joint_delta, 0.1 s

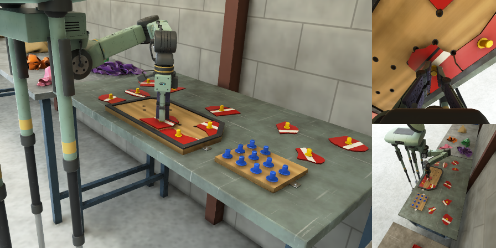R joints 3 106 79 129 -110 -88 -82, 342 -338 49, 0 0 -100, -79 -61 0, 12. Torso joints 619. Base. Camera -447 -1044 446, 74 56 -37, 62 -78 6

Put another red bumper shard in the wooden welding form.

R503497506503506504496489 B500500500
